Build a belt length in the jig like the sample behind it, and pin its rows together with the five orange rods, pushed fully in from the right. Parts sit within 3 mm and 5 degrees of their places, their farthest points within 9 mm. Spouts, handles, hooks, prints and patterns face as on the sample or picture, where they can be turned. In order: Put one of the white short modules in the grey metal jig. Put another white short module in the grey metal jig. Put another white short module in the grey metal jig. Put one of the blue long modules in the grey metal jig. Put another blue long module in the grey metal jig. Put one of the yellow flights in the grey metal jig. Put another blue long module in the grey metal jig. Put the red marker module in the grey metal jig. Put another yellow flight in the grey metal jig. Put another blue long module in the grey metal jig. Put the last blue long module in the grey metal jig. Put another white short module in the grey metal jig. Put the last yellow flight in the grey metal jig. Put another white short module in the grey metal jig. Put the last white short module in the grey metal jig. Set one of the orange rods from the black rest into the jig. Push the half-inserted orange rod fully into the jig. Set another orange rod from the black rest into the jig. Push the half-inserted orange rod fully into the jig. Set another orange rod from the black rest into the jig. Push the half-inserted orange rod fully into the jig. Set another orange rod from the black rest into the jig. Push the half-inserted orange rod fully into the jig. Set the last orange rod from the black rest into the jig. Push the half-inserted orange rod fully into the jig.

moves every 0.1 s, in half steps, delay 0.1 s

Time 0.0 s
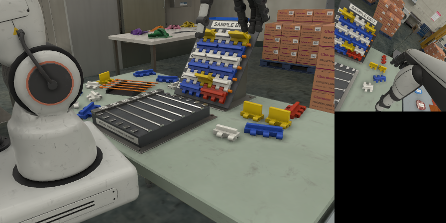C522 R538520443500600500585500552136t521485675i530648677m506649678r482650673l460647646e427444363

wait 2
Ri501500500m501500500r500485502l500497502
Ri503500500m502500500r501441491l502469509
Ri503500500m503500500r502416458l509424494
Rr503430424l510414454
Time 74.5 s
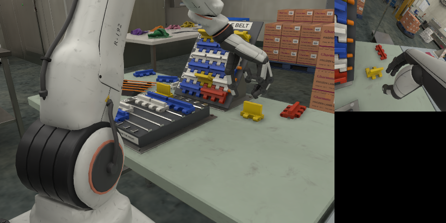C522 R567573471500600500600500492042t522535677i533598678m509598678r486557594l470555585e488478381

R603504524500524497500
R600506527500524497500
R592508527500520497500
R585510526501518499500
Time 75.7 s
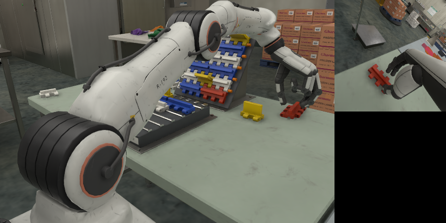C522 R607586482500600499594500466042t522535677i533598678m509598678r486557594l470555585e513519405

hold
hold
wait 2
R497498497
hold
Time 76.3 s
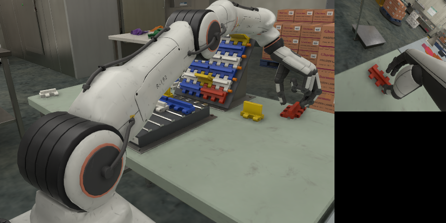C522 R607586482500600499594500466042t522535677i533598678m509598678r486557594l470555585e513519405

hold
Rt500501500i500499500
R501506499t500506500i500494500m500495500
R503514500501502499500
R500520500t500505500i500494500m500495500
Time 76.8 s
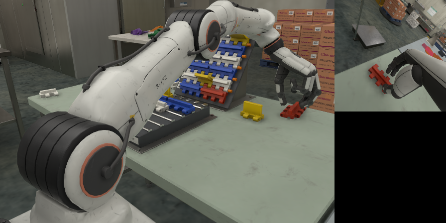C522 R607588482501600500594499465033t522539677i534593678m509594678r486557594l470555585e513519405

R499518499t500505500i500494500m500495500
R500510497i500494500m500495500
R500502497t500504500i500494500m500495500
Rt499505500i500494500m500495500
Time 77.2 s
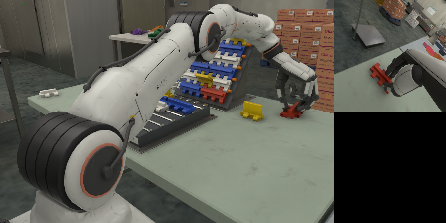C522 R607590482501600500594499465023t522544677i534587678m509589678r486557594l470555585e513520405

Rt499505500i500494500m500495500
R500500497t500505500i500493500m500495500
R500504497t500500499i500498499m500495500
Rm500495500
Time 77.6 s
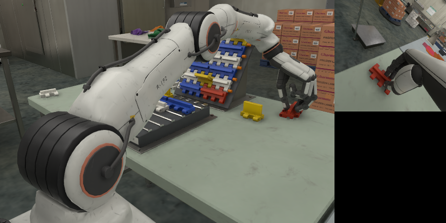C522 R607590482501600500594499465013t521547677i534581679m509582678r486557594l470555585e513520405

Rm500495500
Rm500495500
Rt500499500m500495500
Rt501504499i499499499m499500499
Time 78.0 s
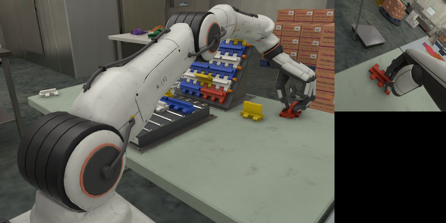C522 R607591482501600500594499465011t521546676i534581678m509576678r486557594l470555585e513520405

Rt501512497i499495498m499499498r500501496l501501497
Rt502519495i499493498m499496497r500500496l501501496
Ri499492498m500493497r500500496
R499498499r500500496l501501496
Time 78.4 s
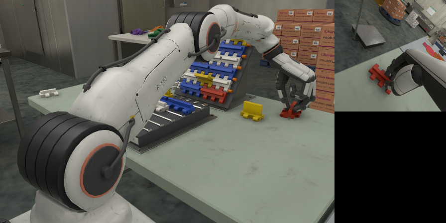C522 R607591482501600500594499465007t521550676i534581677m509576677r486557590l470556582e513520405

R499490499i498491497m499491496r500500496
R498478496t502516495r500500496l500501497
R498456487r499501496l500500497
R495438479500498500500
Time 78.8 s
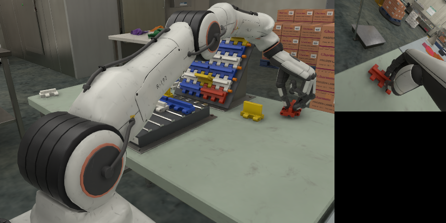C522 R607587482501600500594499465007t521550676i533580678m508576677r486558585l470558577e513517404

R478432474500492500500r500501496l500501497
R458436469500488500500
R442448468500484500500r500501497l500501497
R431462469499478501500
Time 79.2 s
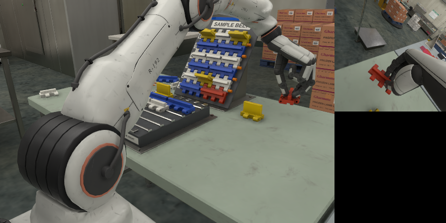C522 R601575477501600500596499472007t521550676i533580678m508576677r486558582l469558574e508503398

R421476471499474501500r499502498l500501498
R411484470500470500500
R401490469500468500500
R397494468499468501500
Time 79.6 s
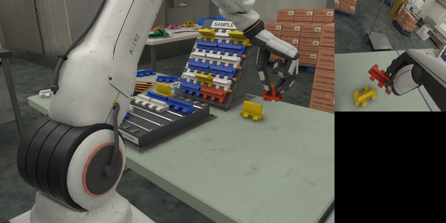C522 R583570471502600500600498493007t521550676i533580678m508576677r486560579l469560572e496483385

R398496469499468501500
R401498472499468501500
R401496472499468504500
R400496470499468504500
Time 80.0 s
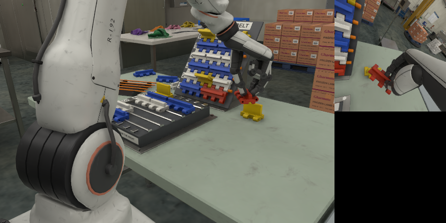C522 R557569464502600500598498521007t521550676i533580677m508576677r486560579l469560572e480469366

R398496469499468501500
R400496470499468501500
R401496472499468504500
R401496472499468504500
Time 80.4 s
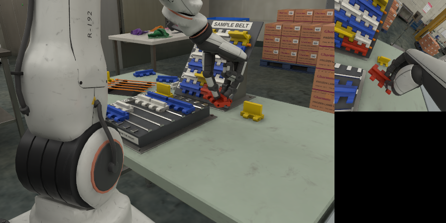C522 R538569459503600501591497542007t521550676i533580677m508576677r486560579l469560572e472465354

R401496472499468504500
R401496472499466504500
R400496473500466503500
R400496473500468503500
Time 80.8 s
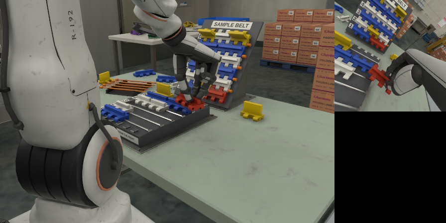C522 R515568453503600501577497563007t521550676i533580677m508576677r486560579l469560572e465463338

R403498473497468503500
R400502473497468503500
R401506474499472504500
R411516475499480504500
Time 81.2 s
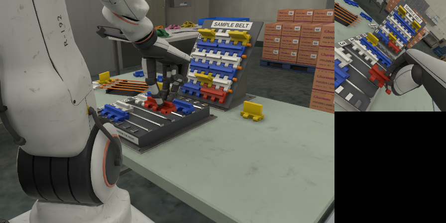C522 R493568447503600501560497580007t521550676i533580677m508576677r486560579l469560572e463464324

R427524479499488504500
R451528488
R476528494
R493516499
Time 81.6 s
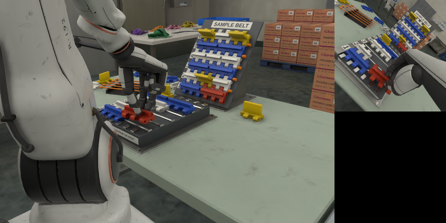C522 R479575443502600501554498584007t521550676i533580677m508576677r486560579l469560572e465465319

R500504500
hold
hold
hold
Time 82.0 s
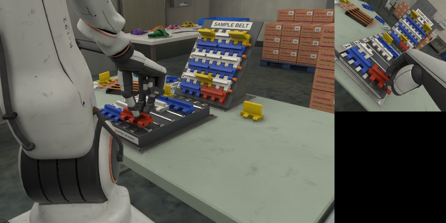C522 R479575443501600501554499584007t521550676i533580677m508576677r486560579l469560572e465465320

hold
R501500499
R503500500
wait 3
R500500500501504501500
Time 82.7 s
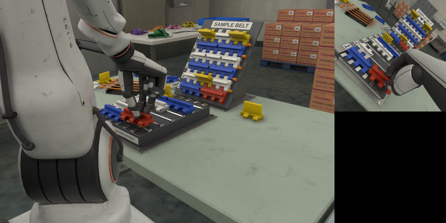C522 R479575443501600501554499584007t521550676i533580677m508576677r486560579l469560572e465465320

R499502499504512501500
R499506499504514501500
R500508500
R500510500
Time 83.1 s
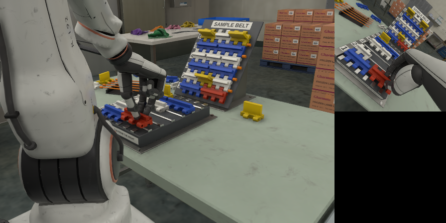C522 R478577444500600503560497580007t521550676i533580677m508576677r486560579l469560572e466465321

R500508500
R499508499
R499508499
R500508500
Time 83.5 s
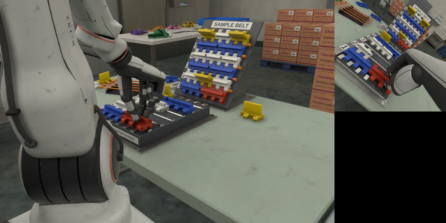C522 R478579444500600503560497580007t521550676i533580677m508576677r486560579l469560572e466465322

R500508500
R501506499
hold
hold
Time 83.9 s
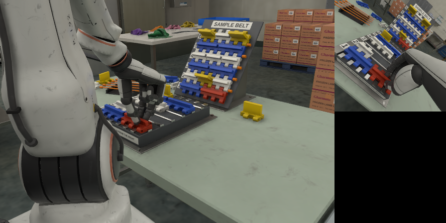C522 R478580444500600503560497580007t521550676i533580678m509576677r486561579l469560572e466464324

Rt501515495m500492496r500501500
Rt501507498i499496499m500496498
R501498499t500499500i500501500m499500500r500499500
R501496499m500501500r500499500
R501494499t500499500i500502500m500502500
R500486500t500499500i500502500m500502500
R503476500t500497500i500503500m500503500
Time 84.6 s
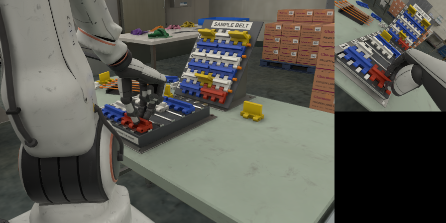C522 R478580444500600503560497580011t521548676i533582678m508578677r486560580l469560572e466464323

R517462505t500491500i500510500m500514500r500499502l500499502
R537454513t501490500i500511500m501515500r500498508l501497508
R565464524499502499500t501494500r500498507l501498505
R585478535499504499500l501498508
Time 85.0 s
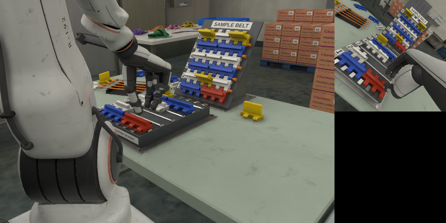C522 R486571447501600503560497580034t521538676i533593678m509593677r486558586l469557578e464465322

R598490538500506500500m500502501r500500503l501499506
R599498537500506500500r500500503
R599504537501506499500r500500503
R602506537500506497500t500500501r500500503
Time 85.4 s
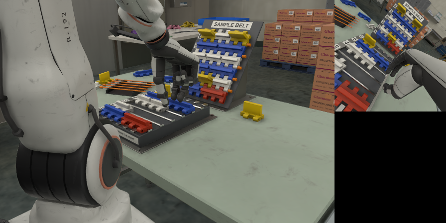C522 R507570456500600502563499577035t521538676i533594678m509595678r486557590l470556584e464463335

R599506537500506497500r500500503l500500501
R599504537503506497500r500500503
R598504535503506497500
R601506538500506497500
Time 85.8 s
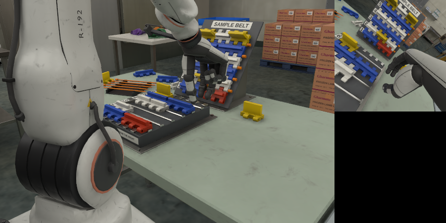C522 R529571464500600501566499575035t521538677i533594678m509595678r486557593l469556585e471464350

R601506538500506497500
R598506535503506497500
R598506535503506497500
R599510537500506497500
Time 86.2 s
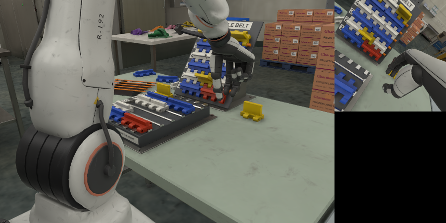C522 R551573473500600500569500572035t521538677i533594678m509595678r486557593l469556585e481469364

R594514537500506497500
R585518532
R563522523503502497500
R542524514
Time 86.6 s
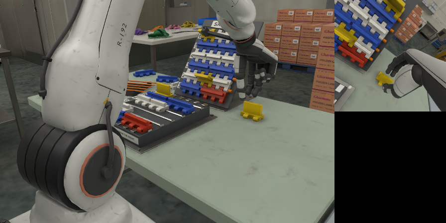C522 R568577479499600499571501570035t521538677i533594678m509595678r486557593l469556585e490475373

R519516506
hold
R499498499
hold
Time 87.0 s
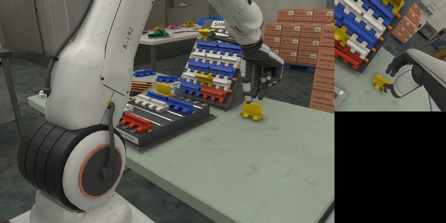C522 R572579481501600500571499570035t521538677i533594678m509595678r486557593l469556585e494477376

hold
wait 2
R497498497
hold
hold
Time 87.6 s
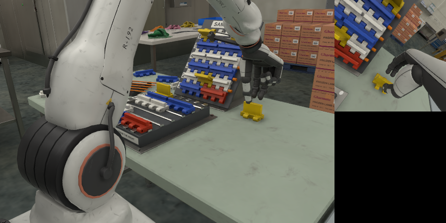C522 R572580481501600500571499570035t521538677i533594678m509595678r486557593l469556585e494477376

hold
R501510499501502501500t500506500i500496501m500494500
R503524497
R503534497t500506500i500495500m500494500
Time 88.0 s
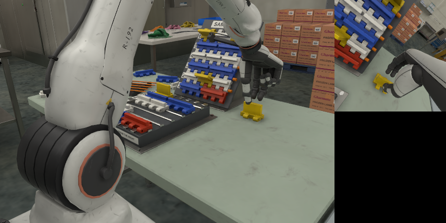C522 R572582481500600501572499570027t521542677i533591679m509590678r486557593l469556585e494478377

R501536499t500505500i500493500m500494500
R499532499t500505500i500493500m500494500
R497524497t500505500i500494500m500494500
R499514499t500505499i500493499m500494499
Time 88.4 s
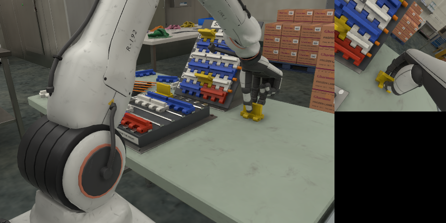C522 R572590481500600501572499570014t522548677i533583679m509583678r486557593l469556585e496480379

R500508497t500505500i500493500m500494500
Rt500505500i500494500m500500499
Rt500504499i499499499m500499499
Rt501511496i499496497m500496497r500500497l501500497
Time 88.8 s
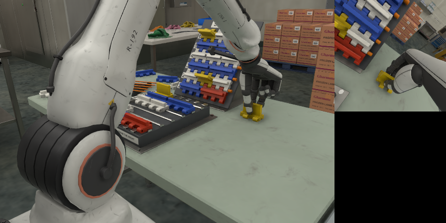C522 R572590481500600501572499570008t522550678i534579679m509581678r486557593l469556585e496480379

Rt502517493i498492496m499491496r500500496l501501496
Rt502518493r500500496
Ri498490497m499491497r500500496l501501496
Rr500500496
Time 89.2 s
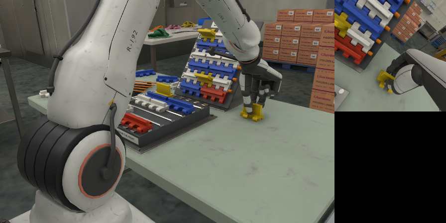C522 R572591481500600501572499570006t522552676i534580678m508579677r486557589l470557580e496480379

Ri498491497m500492497r500501496l501501497
Rr500501496l500501497
R499490499
R499478499r499501496l500501497
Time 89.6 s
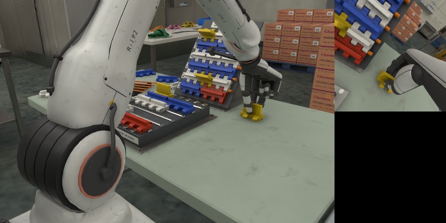C522 R572590481500600501572499570006t522552676i533579678m509579677r486558584l470558576e496480379

R496456499
R486438495r499501497l500501497
R463426493
R440430488r500502498
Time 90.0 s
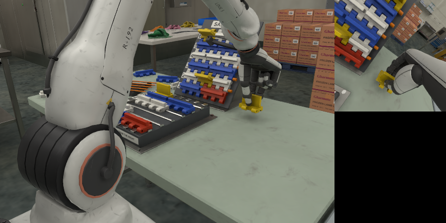C522 R569581480500600501572499570006t522552676i533579678m509579677r486559581l469559573e494477376

R419444485
R404462483500500500500
R399478483
R397488482
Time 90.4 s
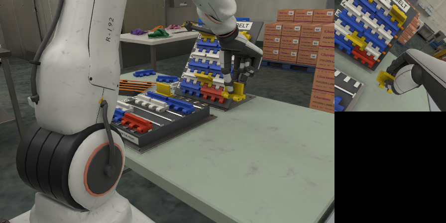C522 R548570477501600502572497569006t522552676i533579678m509579677r486560579l469559573e480469365

R397494482499500501500
R397496482
R396496480500500500500
R397496482
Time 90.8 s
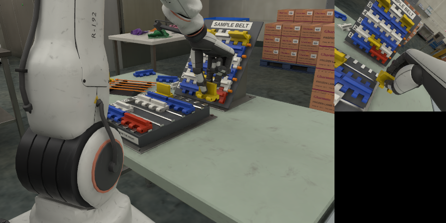C522 R529569474502600502572497569006t522552676i533579678m509579677r486560579l469559573e473466358

R396496480
R399496480
R397496482499500501500
R399496483
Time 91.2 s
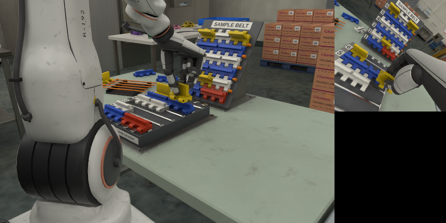C522 R506568470503600503572496569006t522552676i533579678m509579677r486560579l469559573e467464349

R399500483
R399506483
R407516483499500501500
R419522485
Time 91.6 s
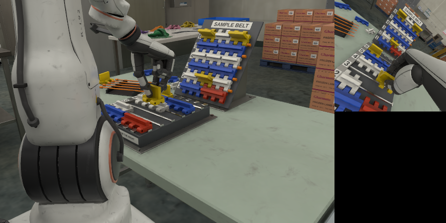C522 R484568467503600503573495569006t522552676i533579678m509579677r486560579l469559573e465463344

R447528490
R473530494t501517495r499501500
R489520498
hold
